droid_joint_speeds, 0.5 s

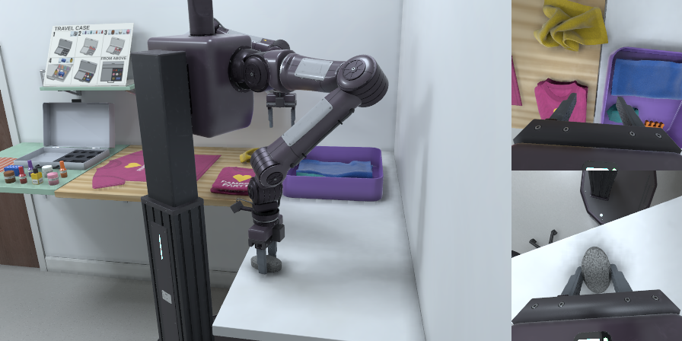R joints 1 92 -132 127 46 -25 -43, -80 -348 14, 0 0 -100, 96 29 0, 48. L joints 108 22 -114 92 -72 16 10, 505 92 202, 0 0 -100, 51 -86 0, 74. Torso joints 780. Base. Camera -859 -1077 645, 68 66 -33, 69 -73 -4

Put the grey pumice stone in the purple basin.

[-0.29, 0.69, 0.54, 0.28, -0.47, 0.31, 0.20, 0.65, 0.00, 0.00, 0.00, 0.00, 0.00, 0.00, 0.00, 0.32, -0.001, 0.000, 0.000, 0.000]
